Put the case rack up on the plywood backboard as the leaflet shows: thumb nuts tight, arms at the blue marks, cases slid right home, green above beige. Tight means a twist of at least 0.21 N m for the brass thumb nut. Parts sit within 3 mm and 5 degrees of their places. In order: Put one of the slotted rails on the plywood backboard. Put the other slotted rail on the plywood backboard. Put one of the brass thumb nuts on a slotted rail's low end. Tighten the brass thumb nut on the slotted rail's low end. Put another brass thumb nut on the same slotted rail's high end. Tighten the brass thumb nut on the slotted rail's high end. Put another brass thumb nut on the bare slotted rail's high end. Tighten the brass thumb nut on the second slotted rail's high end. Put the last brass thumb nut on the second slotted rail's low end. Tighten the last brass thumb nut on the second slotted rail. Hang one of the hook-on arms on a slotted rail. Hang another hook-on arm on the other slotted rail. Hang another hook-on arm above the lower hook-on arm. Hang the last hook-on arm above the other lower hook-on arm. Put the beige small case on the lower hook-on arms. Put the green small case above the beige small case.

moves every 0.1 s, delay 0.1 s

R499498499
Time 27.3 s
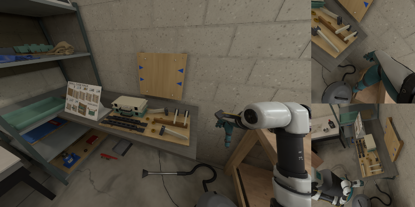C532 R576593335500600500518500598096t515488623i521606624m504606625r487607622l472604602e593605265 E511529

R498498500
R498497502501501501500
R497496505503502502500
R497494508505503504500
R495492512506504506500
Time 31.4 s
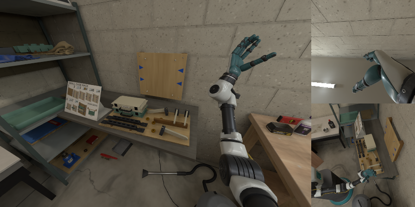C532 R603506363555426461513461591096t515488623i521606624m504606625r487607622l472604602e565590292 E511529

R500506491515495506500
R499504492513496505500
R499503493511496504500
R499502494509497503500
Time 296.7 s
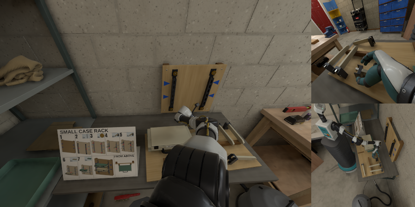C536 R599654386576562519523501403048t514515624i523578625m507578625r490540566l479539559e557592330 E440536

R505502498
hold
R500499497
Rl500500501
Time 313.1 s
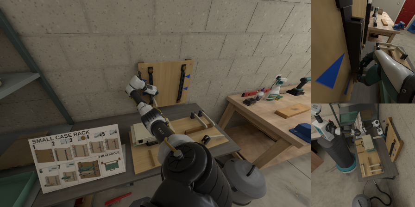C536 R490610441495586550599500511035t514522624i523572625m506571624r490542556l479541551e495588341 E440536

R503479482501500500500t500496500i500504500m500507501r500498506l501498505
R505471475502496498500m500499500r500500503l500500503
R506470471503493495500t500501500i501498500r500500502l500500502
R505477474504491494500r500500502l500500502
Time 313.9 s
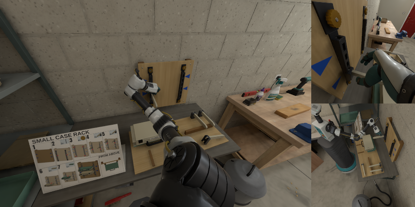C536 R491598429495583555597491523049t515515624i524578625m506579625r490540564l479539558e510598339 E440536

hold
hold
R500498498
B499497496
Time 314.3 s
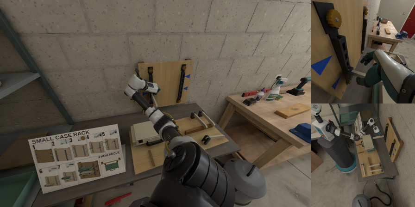C536 R492598429495584555597491523049t515515624i524578625m506579625r490540566l478539560e511598339 E440536

B497491489
B494484481
B491478474
B489473468
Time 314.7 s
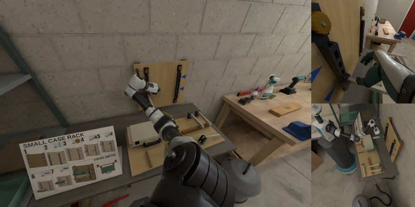C536 R492598430495584555597490523049t515515624i524578625m506579625r490540566l478539560e511598339 E440536

B487469463
B486466458
B484463454
B484462453
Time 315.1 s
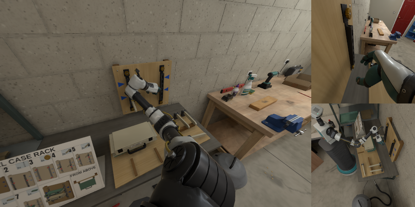C536 R492598429495584555597491523049t515515624i524578625m506579625r490540566l478539560e508598337 E440536

B484461453
B485463454
B485465456
B487468460
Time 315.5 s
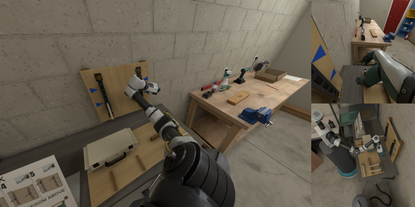C536 R491598429495584554597491523049t515515624i524578625m506579625r490540566l478539560e507598337 E440536

B489471466
B491476472
B493482478
B495489485
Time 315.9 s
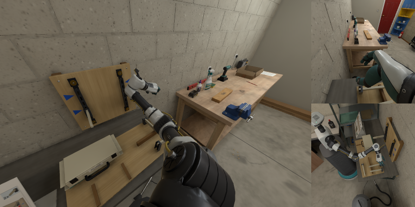C536 R491598428495584554597491524049t515515624i524578625m506579625r490540566l478539560e508598337 E440536

B498495494
hold
hold
hold
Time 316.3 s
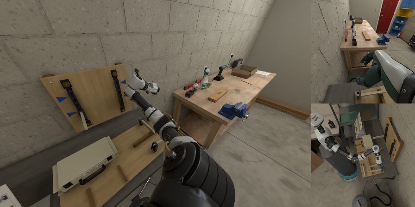C536 R491597428495584555597491524049t515515624i524578625m506579625r490540566l478539560e510598338 E440536

hold
hold
hold
hold
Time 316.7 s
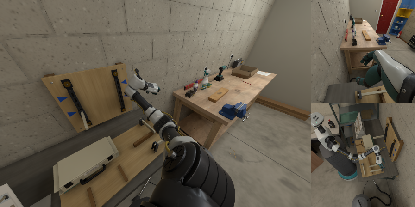C536 R492598429495584554597491523049t515515624i524578625m506579625r490540566l478539560e511598338 E440536

hold
hold
hold
R496508493501497500500
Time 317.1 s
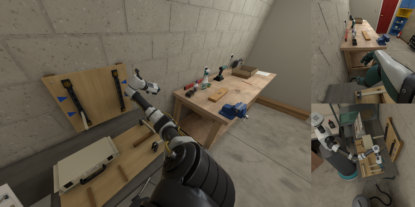C536 R492598429495584555597491523049t515515624i524578625m506579625r490540566l478539560e511598339 E440536

R491519488501495500500
R486532482501491500500
R484539478501489501500
R483546475501487502500
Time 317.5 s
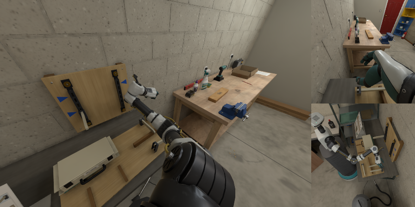C536 R487607424490583555594490532049t515515624i524578625m506579625r490540566l478539560e515603335 E440536

R483550474501486504500
R483553473501484505500
R484551473501484505500
R486547474500485505500
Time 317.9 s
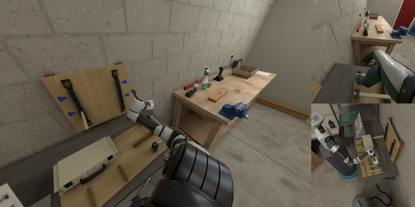C536 R480628414475581553586494550049t515515624i524578625m506579625r490540566l478539560e527613326 E440536

R487542476499486505500
R490532480499489505500
R493524485500491504500
R496512492
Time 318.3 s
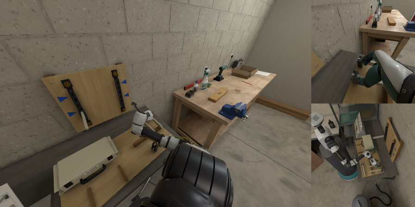C536 R474644405461579547577500564049t515515624i524578625m506579625r490540566l478539560e536618318 E440536

R498504496500498501500
R499499499
hold
hold
hold
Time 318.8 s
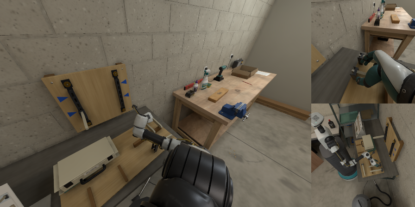C536 R474647404458579546575501566049t515515624i524578625m506579625r490540566l478539560e538619316 E440536

hold
R499498501
R498498501
hold
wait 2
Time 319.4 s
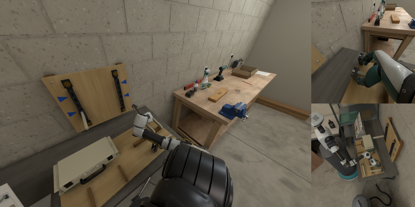C536 R473646405458579546575501566049t515515624i524578625m506579625r490540566l478539560e537619316 E440536

R495507504
R491514508
R489516509
R491513508
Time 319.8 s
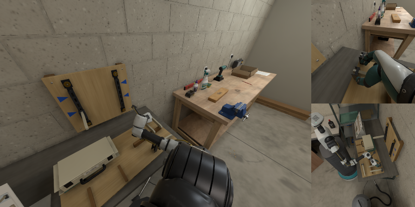C536 R472650406458579546575501566049t515515624i524578625m506579625r490540566l478539560e533621315 E440536

R493511506500500500500
R494510505
R496505503
R498502500500500500500
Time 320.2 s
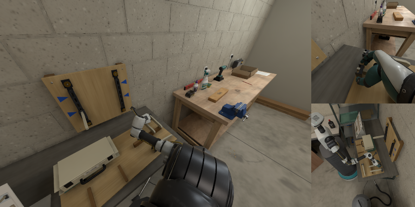C536 R469655409459579546575501566049t515515624i524578625m506579625r490540566l479539560e527623314 E440536

hold
R499501499
hold
R499501499t500505500i500495500m501496500
R500502498
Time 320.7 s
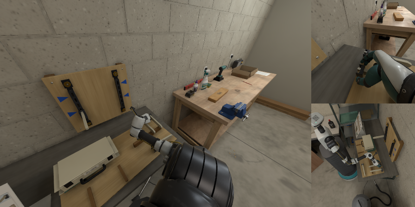C536 R469655410459579545575501567049t515515624i524578625m506579625r490540566l479539559e526623314 E440536

R500503498500500500500t500505500i500495500m500496500
Rt500504500i500495500m500496500
R499503498500500501500i500495500m500496500
Rt500503500i500494500m500496500
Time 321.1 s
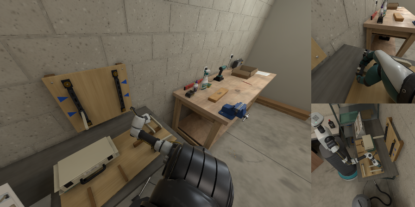C536 R469655410459580545574500567038t515520624i524572625m506574625r490540566l479539559e526623314 E440536

Rt500503500i500500499m500496500
Rt500504500m500496500
Rt500507499i499494499m500497499
Rt502522494i498485497m499490496r500501498l500501498
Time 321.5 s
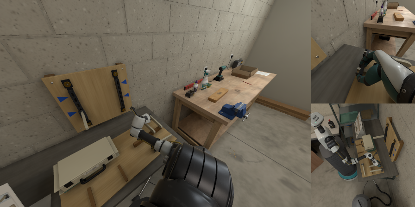C536 R469655410459580545574501567034t515522624i524571625m507570625r490540566l479539559e526623314 E440536

Rt504535487i497479494m499483493r500500497
Rt504538484i497478493m499482492l500500497
Rt504539484i497478493m499482493r500500497l500500498
R499499498r500500497l500500498
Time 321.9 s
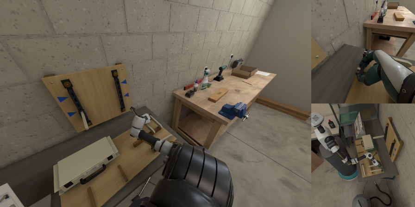C536 R469655410459579545574501567030t515524624i524569625m506569624r490540563l479540557e526623314 E440536

R499488498l500500498
R498474499i498477493r500500497l500500498
R490457503500501499500
R479448507499502498500r499501497l500501498
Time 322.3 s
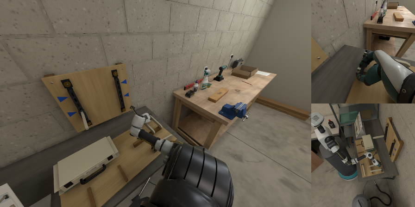C536 R469652409458579545574501567030t515524624i524569625m505569625r491540560l479540554e528622315 E440536

R465446510499503498500
R457449513498503497500
R452449514497503497500i496478493r500501499l500501498
R453449514497503496500
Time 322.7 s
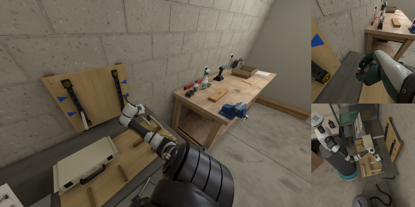C536 R457632414462581545577500564029t514524624i525568626m506569625r490541557l479541552e509618321 E440536

R457451512497502497500
R463455510497502497500r500501499
R472462507497501498500
R481473504
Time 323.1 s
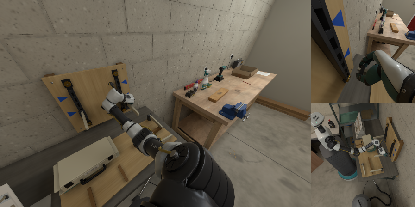C536 R440614419467585542579500562030t514524624i524568626m506569625r490542557l478542551e483605325 E440536

R490484501
R495491500500500500500
R499495499
hold
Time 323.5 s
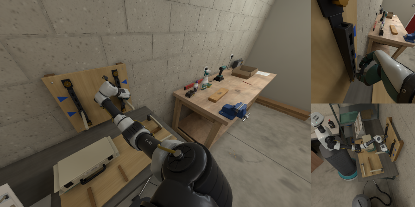C536 R434607421468586541579500562030t514524624i524568626m506569625r490542556l478542551e475597326 E440536

hold
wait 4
R502497497
hold
hold
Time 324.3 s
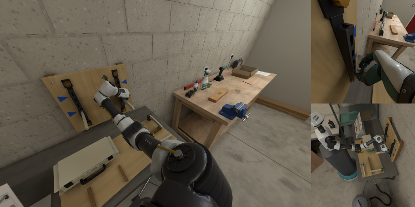C536 R434607421468586541579500562030t514524624i524568626m506569625r490542556l478542551e475597326 E440536

hold
R498497501500502501500
R496496504500503502500
R495496505500503501500t507539484i497478492r500501500
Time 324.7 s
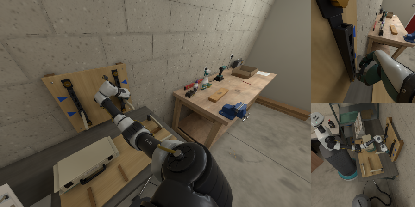C536 R434607421468585541579500561030t514524624i524568626m506569625r490542556l478542551e475597326 E440536

R496496505
R496497504500501500500
R497497503
hold
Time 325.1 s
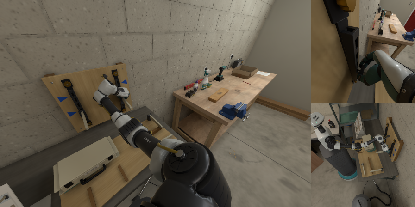C536 R432606424469585542581501558029t514524624i523568625m505569625r490543556l478542551e472592327 E440536

R498497501
hold
hold
R500498497
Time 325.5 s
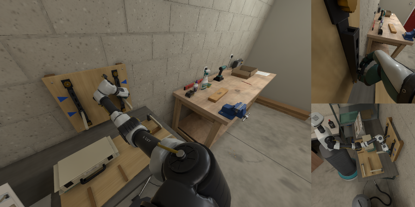C536 R432606424469585542581501558029t513524624i523568625m505569625r490543556l478542551e471591327 E440536

R501498494
R500498495
R499497497
R498496499
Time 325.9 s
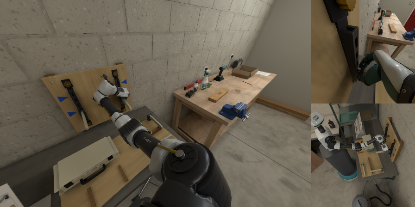C536 R432606423468585542581501558030t515524624i523568625m505569625r490543556l478542551e472593326 E440536

R498496499
R499497500
R499498500
R500498500
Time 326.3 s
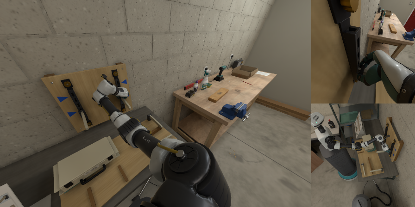C536 R431606424468585542581501558030t515524624i523568625m505569625r490543556l478542551e471592326 E440536

hold
hold
hold
R500497499500499500500t505539483i498478493m500482492
R499497501501498500500
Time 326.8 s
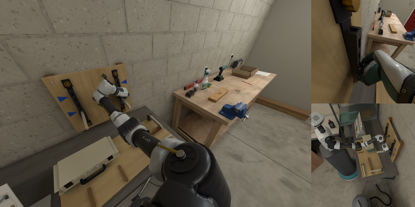C536 R431606424469585542581501558030t515524624i523568625m505569625r490543556l478542551e471591326 E440536

R499497502501497500500
R499497502
R499499501500498500500
R499500500
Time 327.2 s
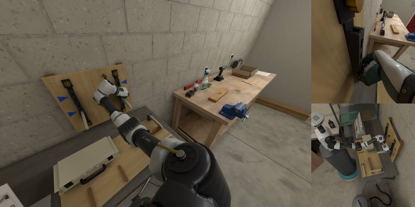C536 R430606425467585542579500561029t514524624i523568626m506569625r490543556l478542551e471591327 E440536

R499503500
R500507500500499500500
R499509500
R500509500
